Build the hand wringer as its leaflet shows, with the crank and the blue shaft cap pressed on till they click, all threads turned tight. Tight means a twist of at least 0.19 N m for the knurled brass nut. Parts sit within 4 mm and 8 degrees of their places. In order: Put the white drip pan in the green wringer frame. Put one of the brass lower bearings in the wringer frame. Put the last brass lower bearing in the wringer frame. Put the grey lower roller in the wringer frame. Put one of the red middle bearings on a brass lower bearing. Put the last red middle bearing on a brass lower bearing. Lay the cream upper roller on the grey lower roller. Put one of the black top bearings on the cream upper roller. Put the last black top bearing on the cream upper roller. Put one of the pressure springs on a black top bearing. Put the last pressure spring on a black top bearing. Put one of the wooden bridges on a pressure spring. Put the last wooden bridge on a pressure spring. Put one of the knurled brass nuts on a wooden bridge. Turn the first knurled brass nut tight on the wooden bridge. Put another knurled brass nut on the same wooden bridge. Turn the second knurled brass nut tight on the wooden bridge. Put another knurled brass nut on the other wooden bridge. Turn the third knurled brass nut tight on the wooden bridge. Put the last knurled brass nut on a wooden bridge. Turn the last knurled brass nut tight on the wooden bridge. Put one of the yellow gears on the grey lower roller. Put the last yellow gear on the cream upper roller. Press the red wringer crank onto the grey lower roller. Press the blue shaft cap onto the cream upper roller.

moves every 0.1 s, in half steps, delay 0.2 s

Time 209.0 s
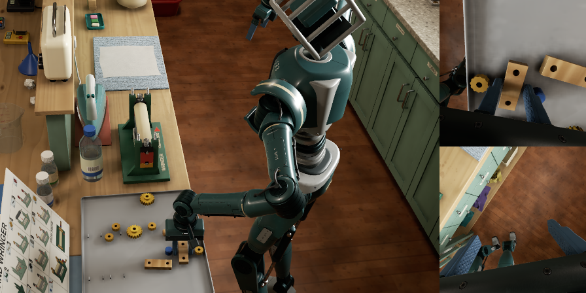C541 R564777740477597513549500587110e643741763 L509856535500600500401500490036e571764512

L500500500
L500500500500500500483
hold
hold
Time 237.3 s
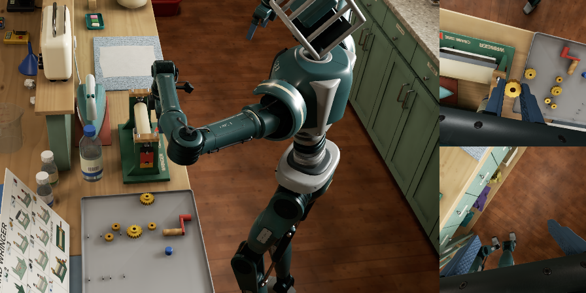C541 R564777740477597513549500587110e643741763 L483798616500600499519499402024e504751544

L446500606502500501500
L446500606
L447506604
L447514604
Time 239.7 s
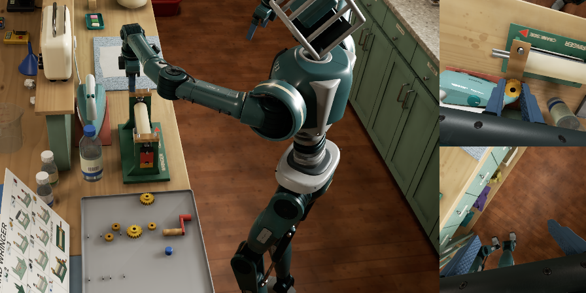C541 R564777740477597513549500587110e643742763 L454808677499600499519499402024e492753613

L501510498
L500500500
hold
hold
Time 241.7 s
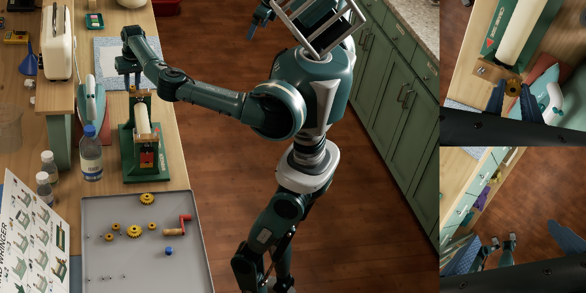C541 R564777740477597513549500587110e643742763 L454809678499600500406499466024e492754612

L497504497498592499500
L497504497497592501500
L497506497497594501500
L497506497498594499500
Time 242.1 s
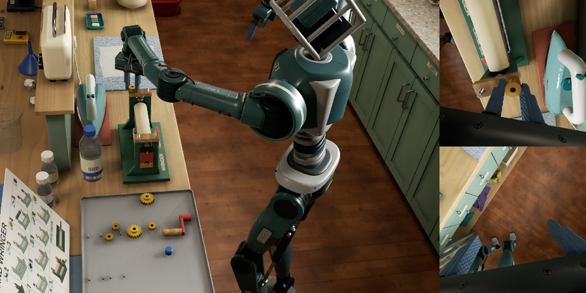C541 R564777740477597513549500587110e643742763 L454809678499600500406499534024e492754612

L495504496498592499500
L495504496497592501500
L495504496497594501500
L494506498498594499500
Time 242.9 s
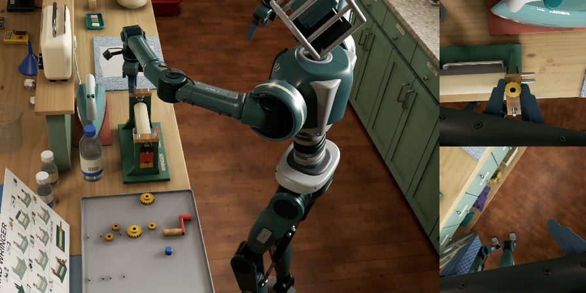C541 R564777740477597513549500587110e643742763 L454809677499600500516500599024e492755612

L496506499497570501500
L496506499497532501500
hold
hold
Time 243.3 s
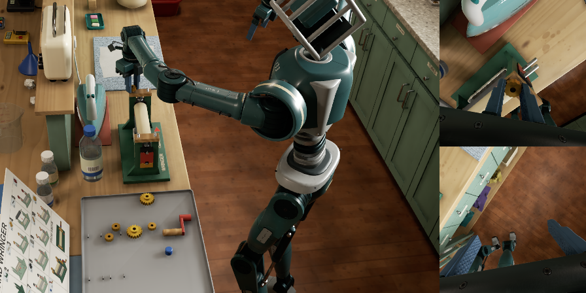C541 R564777740477597513549500587110e643742763 L454809677499600500571501570024e492755612

L500500500500500500500
hold
hold
hold
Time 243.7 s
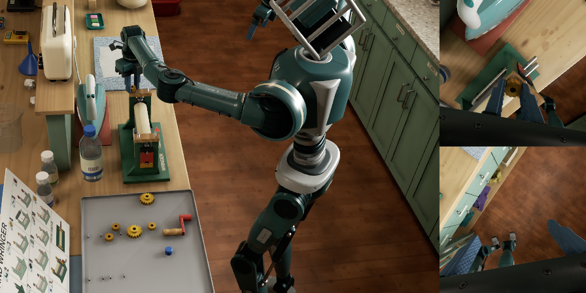C541 R564777740477597513549500587110e643742763 L454809677499600500574501568024e492755612

L497502501499450502510
L496504501499402502507
L496504501499384502500
L498502499502382501500
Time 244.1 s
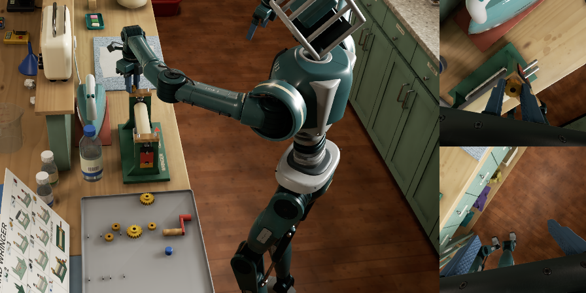C541 R564777740477597513549500587110e643742763 L454809677499600499555501584029e492755612

L500500500502382501500
L500498500502382501500
L501498503500382500500
L499498502500382500500
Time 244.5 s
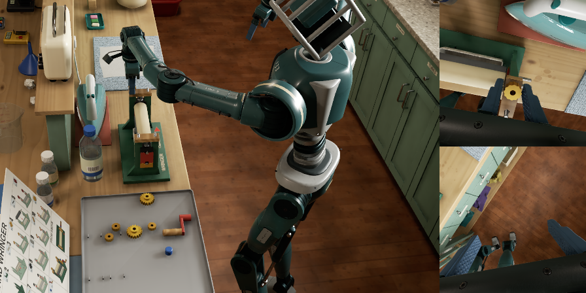C541 R564777740477597513549500587110e643742763 L454810677499600499471500596031e492755612

L499500502501382503500
L498500499501382503500
L499500497502382501500
L500500500502382501500
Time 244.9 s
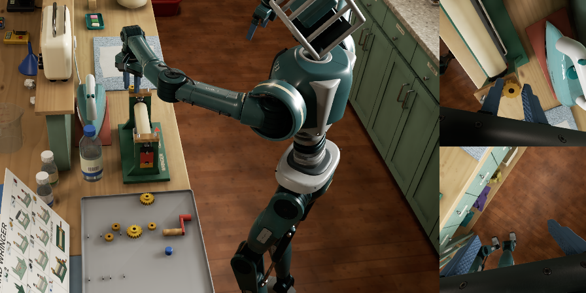C541 R564777740477597513549500587110e643742763 L454809677498600499408499538031e492755613

L502500501500384500500
L502500501500382500500
L500500500502382501500
L500500500502382501500
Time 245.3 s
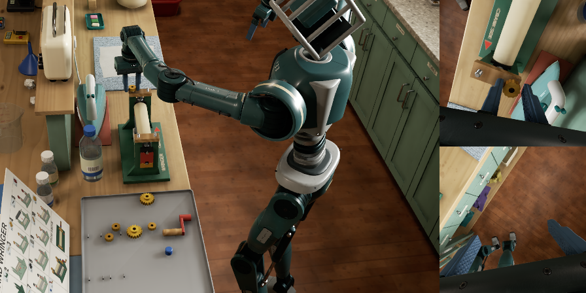C541 R564777740477597513549500587110e643742763 L454809677499600499411499454031e492755612

L500500500500382500500
L500500500500382500500
L500500500499382502500
L500500500499382502500
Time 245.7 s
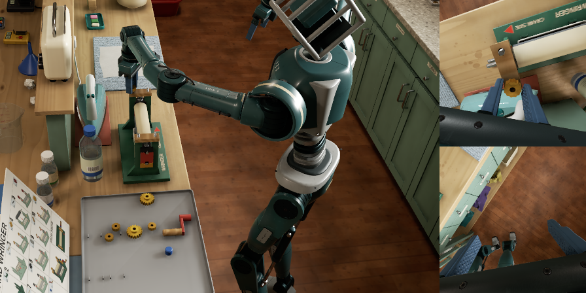C541 R564777740477597513549500587110e643742763 L454809677499600499480499402031e492755612

L500500500502382501500
L500500500502382501500
L500500500500382500500
L500500500500382500500
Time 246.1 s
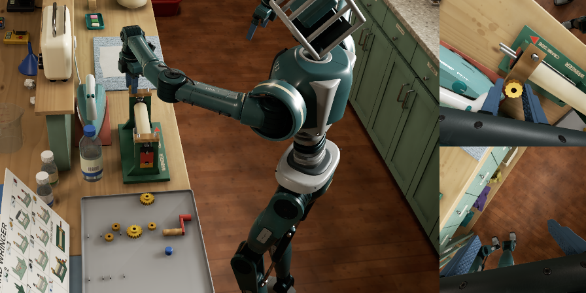C541 R564777740477597513549500587110e643742763 L454809677499600500563500422031e492755612

L500500500502382501500
L500500500502398501487e499494497
L500500500500480500500
L500500500498568499500
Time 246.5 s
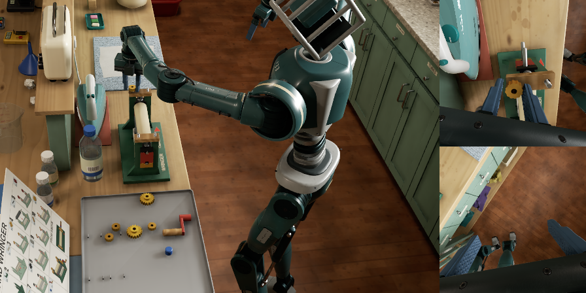C541 R564777740477597513549500587110e643742763 L454809677499600500600501497031e492755612

L496500499498610499500
L496500499500620500500
L496500499500622500492
L496500499500620500500
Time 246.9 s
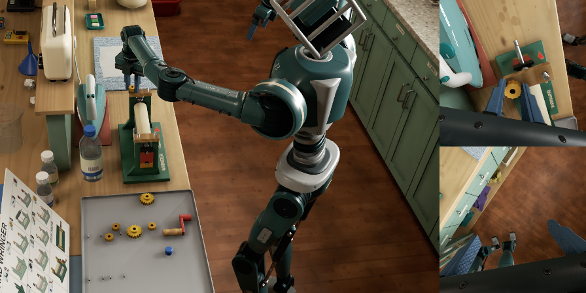C541 R564777740477597513549500587110e643741763 L454809677499600499588500453024e492754613

L496500499500620500500
L494500498498620499500
L494500500498620499500
L494500500500620500500
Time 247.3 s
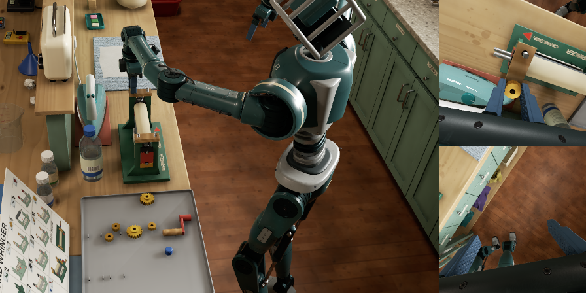C541 R564777740477597513549500587110e643741763 L454809677499600500520500402024e492754612

L494500500499620502500
L496500501499620502500
L496500501500620500500
L496500501500620500500
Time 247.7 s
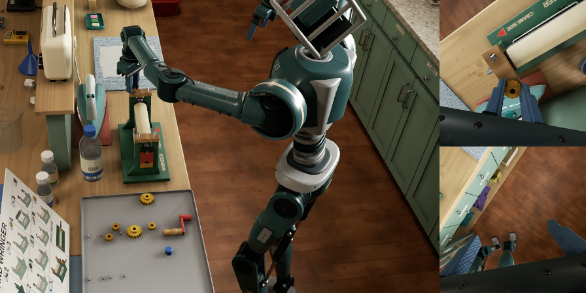C541 R564777740477597513549500587110e643741763 L454809677499600499437499422024e492755612

L496500501499620502500
L496500501500620500500
L496500501498620499500
L496500501500622500500
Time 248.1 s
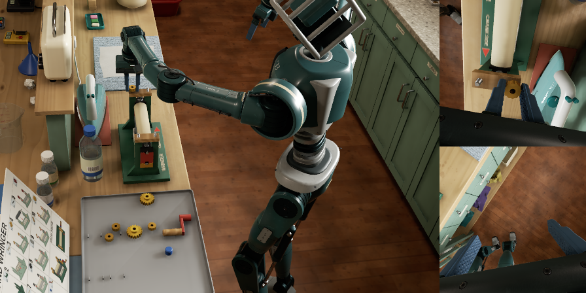C541 R564777740477597513549500587110e643741763 L454809677499600500400499498024e492755612

L497500501500620500500
L497500501500620500500
L497500501498622499500
L497500501498620499500
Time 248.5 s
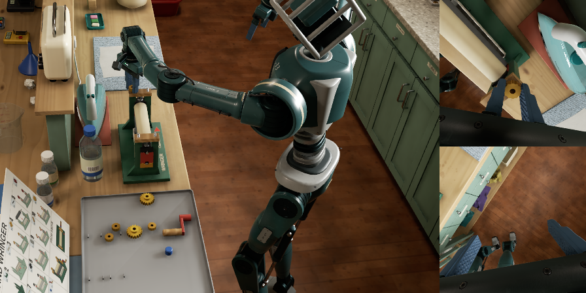C541 R564777740477597513549500587110e643741763 L454810677499600499435500576024e492755612

L497500501498620499500
L497500501498620499500
L498500499498620499500
L498500499498604499510
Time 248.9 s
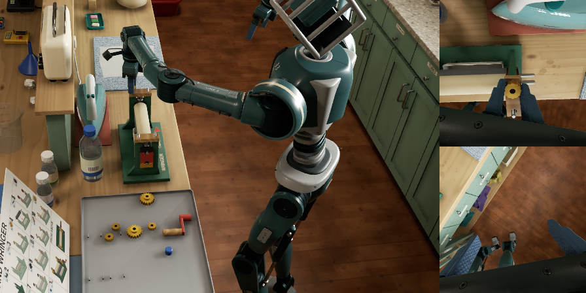C541 R564777740477597513549500587110e643741763 L454810677499600500518501598024e492755612

L498500499500522500507
L498500499500434500500
L500500500500392500500
L500500500499384502500
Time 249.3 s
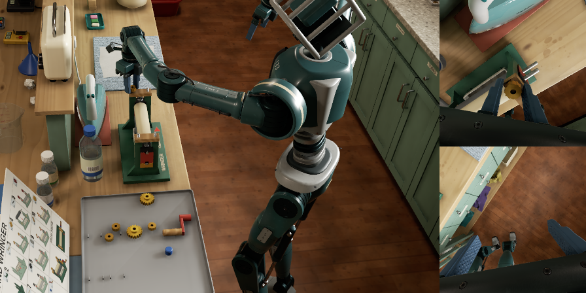C541 R564777740477597513549500587110e643741763 L454810677499600500554501584031e492755612

L500500500499382502500
L500500500500382500500
L500500500502382501500
L500500500502382501500
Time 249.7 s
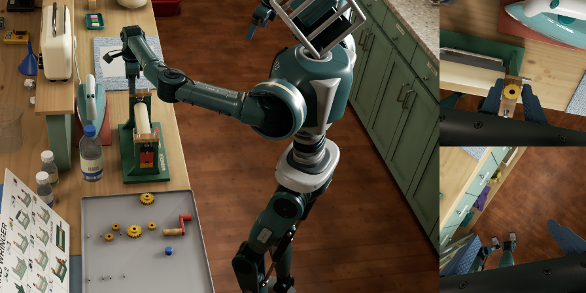C541 R564777740477597513549500587110e643741763 L454810677499600499471501596031e492755612

L500500500502382501500
L500500500502382501500
L500500500500382500500
L500500500500382500500
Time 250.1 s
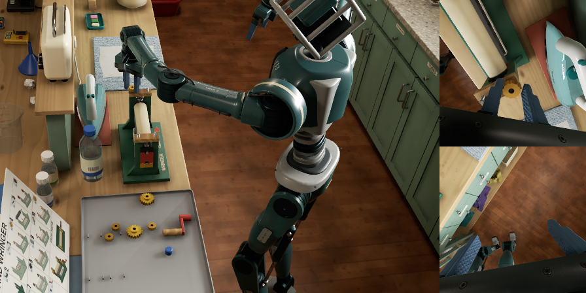C541 R564777740477597513549500587110e643741763 L454810677499600500408499539031e492755612

L500502500499384502500
L500500500501382503500
L500500500502382501500
L500500500502382501500
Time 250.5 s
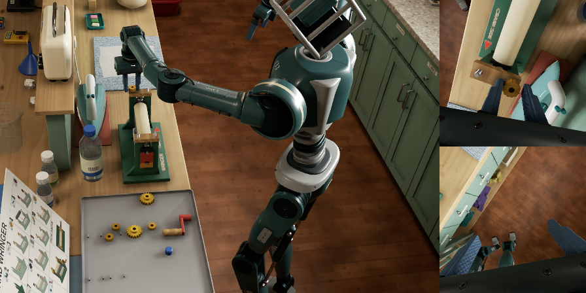C541 R564777740477597513549500587110e643741763 L454810677499600499411498454031e492755613

L500500500500382500500
Re501500498 L500500500500382500500e500492500
L502500501500382500500
L500500500502382501500
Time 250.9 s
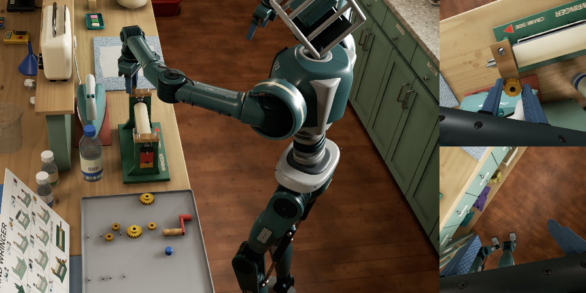C541 R564777740477597513549500587110e643741763 L454810677499600499479499402031e492755612

L500500500502382501500
L500500500500382500500
L500500500500382500500
L500500500499382502500
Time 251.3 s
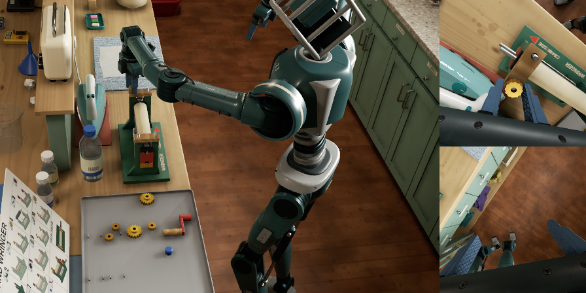C541 R564777740477597513549500587110e643741762 L454810677499600500562501422031e492754612

L500500500499382502500
L500500500502390501500
L500500500502430501500
L501500498500474500500
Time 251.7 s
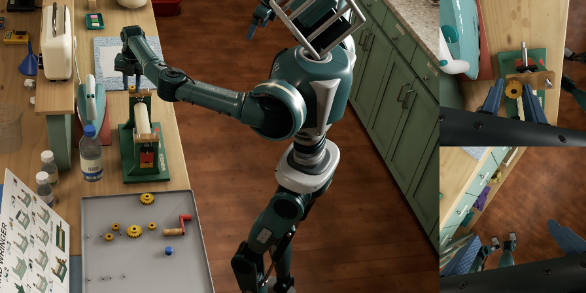C541 R564777740477597513549500587110e643741762 L454810677498600499600501497031e492754613

hold
L500500500
L500500500500508500487
L500500500500550500500
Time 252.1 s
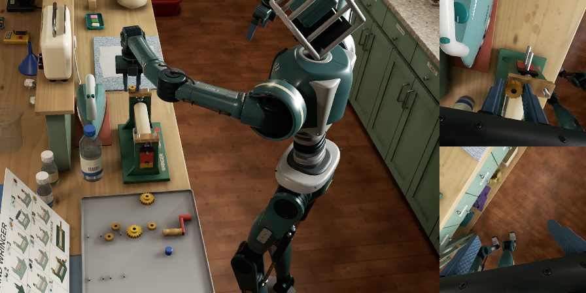C541 R564777740477597513549500587110e643741762 L454810677498600499598502518031e492754612

L498500499500592500500
L496500499498614499500
L496500499498618499500
L496500499498618499500
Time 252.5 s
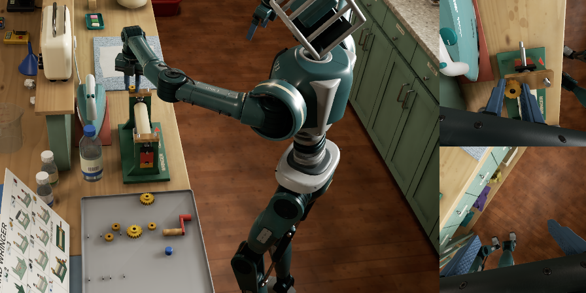C541 R564777740477597513549500587110e643741762 L454810677499600500596501473024e492754612

L496500499500618500490
L496500499500620500500
L496500501498620499500
L496500501498618499500
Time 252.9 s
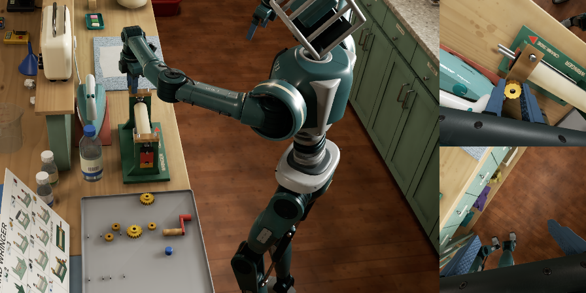C541 R564777740477597513549500587110e643741762 L454810677499600500540500409024e492755612

L496500501498618499500
L496500501500618500500
L496500501500618500500
L496500501500618500500
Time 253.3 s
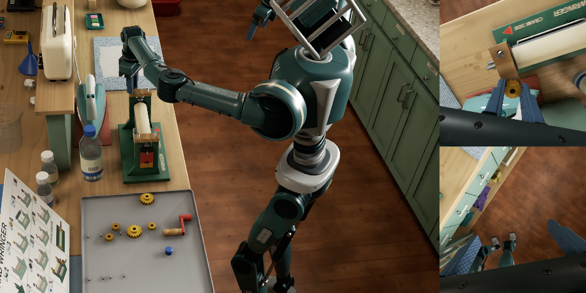C541 R564777740477597513549500587110e643741762 L454810677499600499455499411024e492755612

L496500501500620500500
L496500501500620500500
L496500501500620500500
L496500501498618499500
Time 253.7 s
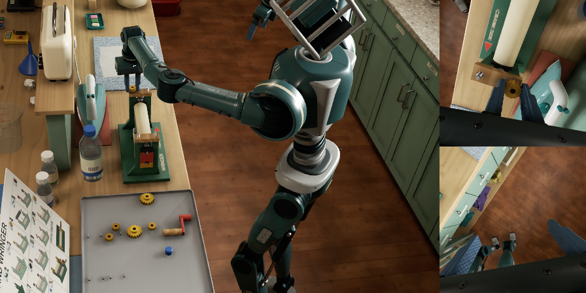C541 R564777740477597513549500587110e643741762 L454810677499600499403499478024e492755612

L496500501498618499500
L496500501500618500500
L496500501500620500500
L496500501498618499500
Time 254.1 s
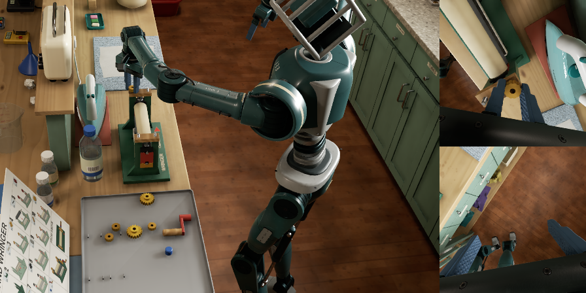C541 R564777740477597513549500587110e643741762 L454810677499600499420500561024e492755612

L496500501498618499500
L496500501498618499500
L496500501498620499500
L496500501498620499500
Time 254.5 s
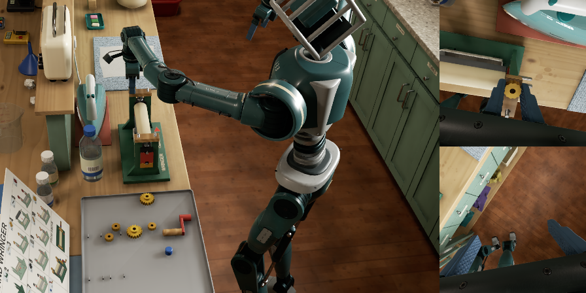C541 R564777740477597513549500587110e643741762 L454810677499600500496500600024e492755612

L496500499500602500510
L496500499499520502507
L496500499499432502500
L499500502500392500500
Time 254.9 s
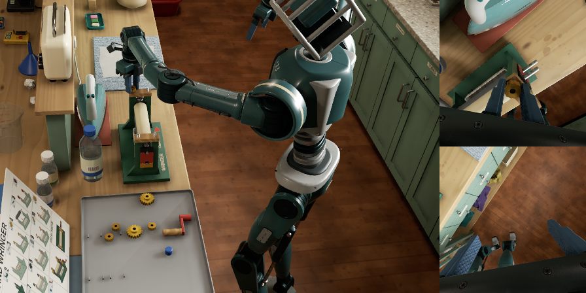C541 R564777740477597513549500587110e643741762 L454810677499600500565501576028e492756612

L501498503502384501500
L502500501502382501500
L499500497500382500500
L500500500500382500500
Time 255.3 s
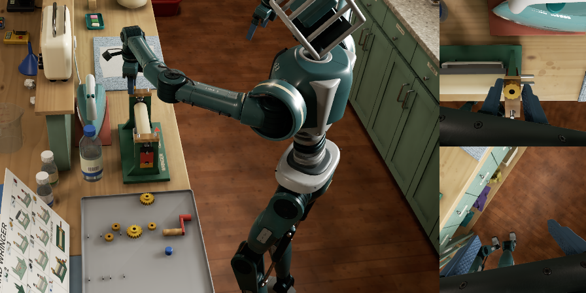C541 R564777740477597513549500587110e643741762 L454810678499600499493500600031e492755613

L502500501502382501500
L500500500501382503500
L498500499500382500500
L500500500500382500500
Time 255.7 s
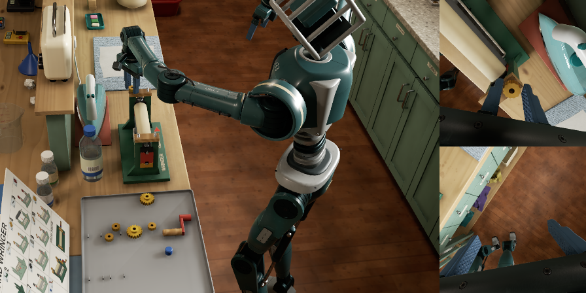C541 R564777740477597513549500587110e643741762 L454810677499600499418499558031e492756612

L500500500502382501500
L500500500501382503500
L500500500500382500500e502494501
L500500500500382500500
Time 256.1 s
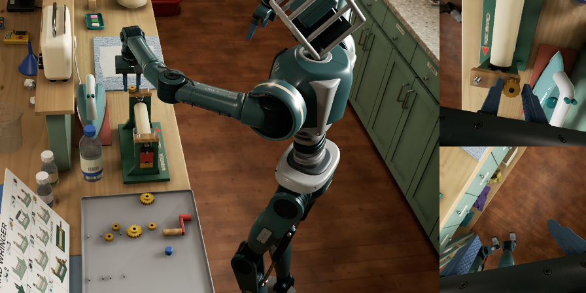C541 R564777740477597513549500587110e643741762 L454810677499600500403499474031e492756612

L500500500501382503500
L500500500501382503500
L500500500502382501500
L500500500500384500500
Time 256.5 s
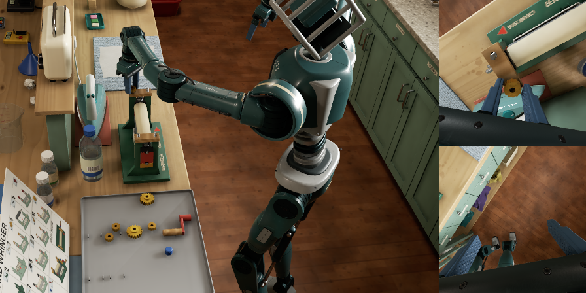C541 R564777740477597513549500587110e643741762 L454810677498600499459499409031e492755612

L500500500500382500500
L500500500502382501500
L500500500502382501500
L500500500500382500500
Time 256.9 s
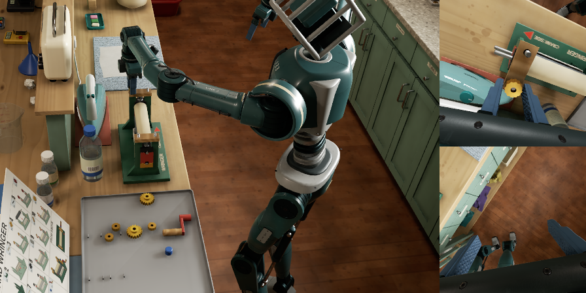C541 R564777740477597513549500587110e643741762 L454810677499600499544500410031e492755613

L502500501500382500500
L500500500500382500500
L500500500502398501487
L500500500500480500500
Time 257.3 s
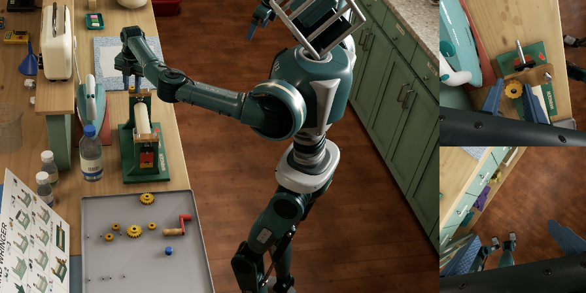C541 R564777740477597513549500587110e643741762 L454810677499600499597501477031e492755612

L500500500500568500500
L496500499500610500500
L496500499500618500500
L496500499498620499492
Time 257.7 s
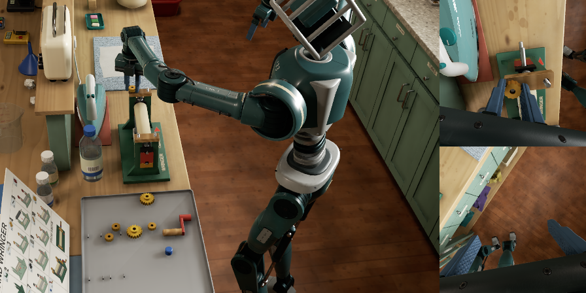C541 R564777740477597513549500587110e643741762 L454810677499600500596501473024e492755612

L496500499498622499500
L494500498500620500500
L494500498500620500500
L494500500499620502500
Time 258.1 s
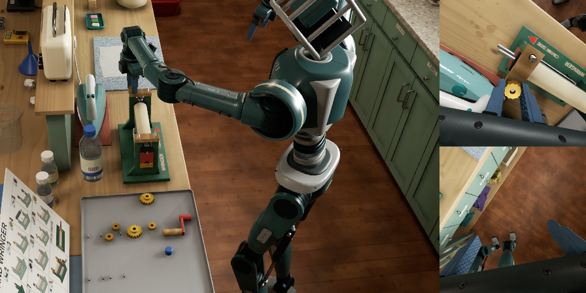C541 R564777740477597513549500587110e643741762 L454810677499600499541500409024e492755612

L494500500499620502500
L494500500497620501500
L494500500498620499500
L496500501500620500500
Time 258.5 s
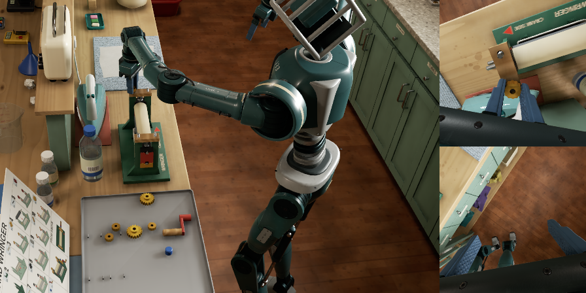C541 R564777740477597513549500587110e643741762 L454810677499600500456499410024e492755612

L496500501500620500500
L496500501500620500500
L496500501500620500500
L496500501500622500500
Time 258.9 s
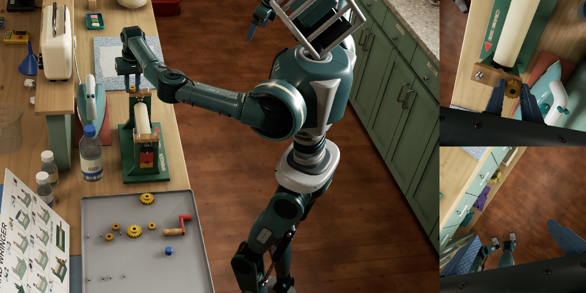C541 R564777740477597513549500587110e643741762 L454810677499600499403499477024e492756612

L496500501500620500500
L497500501500620500500
L497500501498620499500
L497500501498620499500
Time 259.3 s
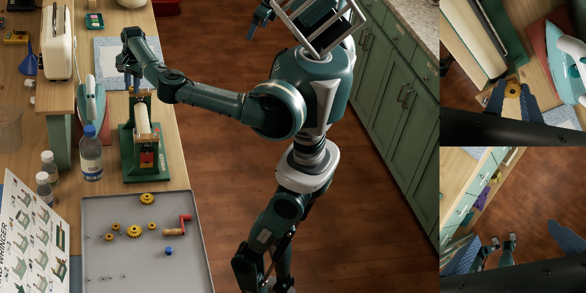C541 R564777740477597513549500587110e643741762 L454810677499600499420499560024e492756612

L497500501498620499500
L497500501498620499500
L497500501498620499500
L498500499498620499500
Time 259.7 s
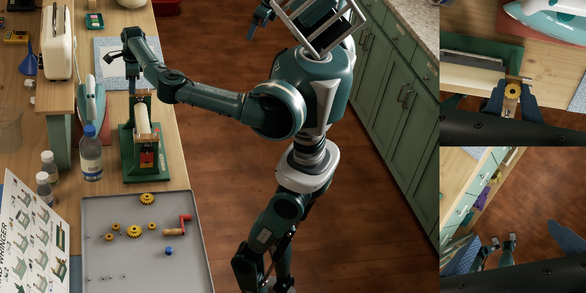C541 R564777740477597513549500587110e643741762 L454810677499600500496500600024e492756612

L498500499498614499500
L498500499498572499500
hold
hold
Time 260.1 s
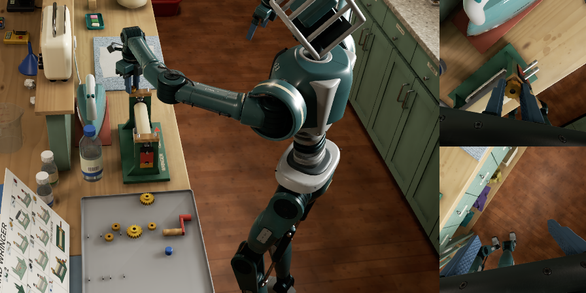C541 R564777740477597513549500587110e643741762 L454810677499600500570501572024e492756612

hold
L496500499499454502510
L496500499499404502507
L498500499500384500500
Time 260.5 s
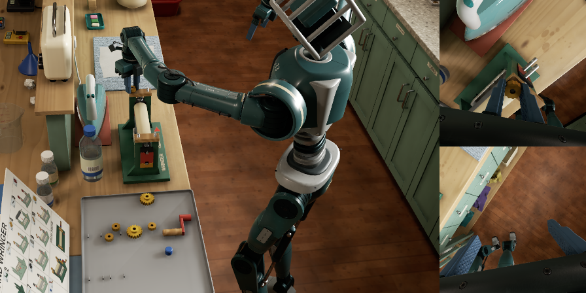C541 R564777740477597513549500587110e643741762 L454810677499600500570501571024e492756612

L502500501500382500500
L502500501500382500500
L500500500502382501500
L498500499501382503500
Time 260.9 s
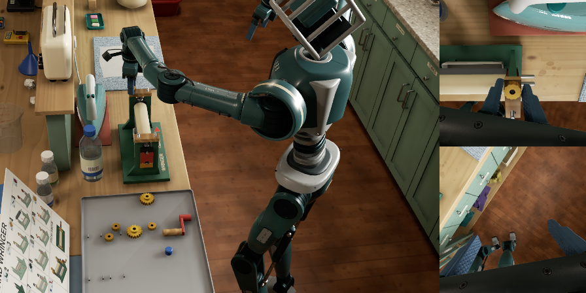C541 R564777740477597513549500587110e643741762 L454810677499600499492501600031e492756612

L498500499499382502500
L502500501500382500500
L502500501502382501500
Re500502500 L500500500502382501500e499492497
